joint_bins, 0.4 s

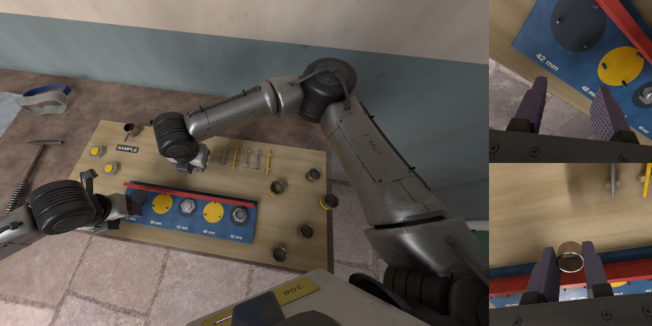R joints 88 9 -95 102 87 -86 121, 432 61 104, 1 0 -100, -48 -88 0, 28. L joints 99 67 -111 136 84 -79 71, 355 280 97, 0 -1 -100, 3 -100 1, 51. Torso joints 313. Base. Head -19 69. Camera 213 -18 586, 34 -12 -93, -33 -95 0

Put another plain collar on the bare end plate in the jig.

122 96 126 141 121 127 172 0 133 167 126 85 135 126 46 138 129 128 128 128 128 128
